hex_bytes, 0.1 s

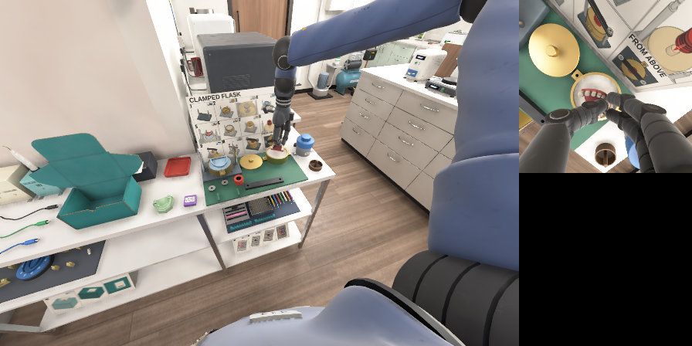R 93 470 677, 0 100 0, 49 0 87, 0, tips 0 -10 176, 15 11 178, -15 11 178. Camera 559, 0 71 71, 100 0 0

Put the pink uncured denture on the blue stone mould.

82376D7CB801800934FF3800800800800800800800800800
